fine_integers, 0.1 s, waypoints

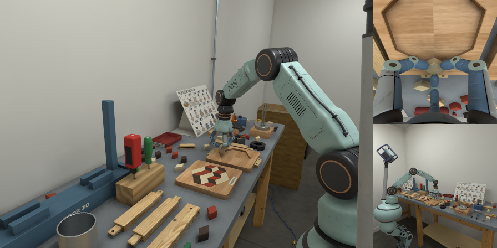R 485 -288 45, 0 -1 -100, 37 93 -1, 28, tips 0 -22 132, 18 10 132, -19 11 133. Base. Camera -35 677 487, 59 -76 -29, -79 -62 2
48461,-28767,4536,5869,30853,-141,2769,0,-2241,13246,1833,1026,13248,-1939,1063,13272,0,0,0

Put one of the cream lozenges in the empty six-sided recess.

48460,-28770,3660,5984,30903,-27,1291,0,-2087,13109,1564,894,13050,-1520,902,13063,0,0,0
